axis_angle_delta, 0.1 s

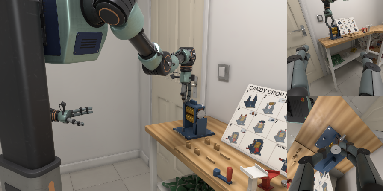R 644 -226 1020, 0 1 -100, 99 13 0, 21, tips 0 -20 145, 12 17 147, -12 19 146. L 373 226 931, 44 -90 -2, -88 -43 -19, 126, tips 0 75 145, 12 -74 147, -12 -74 147. Base. Camera -523 -693 1339, 83 51 -23, 52 -85 -2

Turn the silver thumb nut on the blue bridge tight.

right position: 0.0 -0.1 0.0; rotation: -0.16 0.42 -0.89 0.3; gripper: 2.6; thumb: 0.0 -0.3 0.0; index: 0.0 0.4 0.0; middle: 0.0 0.4 0.0
left position: 0.0 0.0 0.0
base: 0.0 0.0 0.0
